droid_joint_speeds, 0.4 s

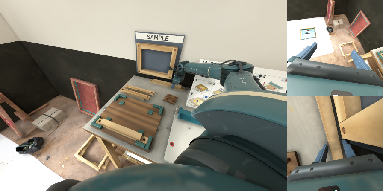R joints 75 73 -95 58 -89 50 -44, 494 -654 27, 33 -17 -93, 45 -83 32, 48. L joints -43 67 86 142 -99 89 28, 330 418 320, 75 11 -66, 7 -99 -9, 110. Torso joints 418. Base. Head -37 41. Camera 96 -51 504, 60 -45 -66, -60 -80 0

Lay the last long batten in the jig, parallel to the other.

[-0.01, -0.01, 0.00, -0.02, 0.01, 0.00, -0.01, 1.00, 0.00, 0.01, 0.00, 0.00, 0.00, 0.00, 0.01, 0.00, 0.000, 0.000, 0.000, 0.000, 0.00, 0.00]
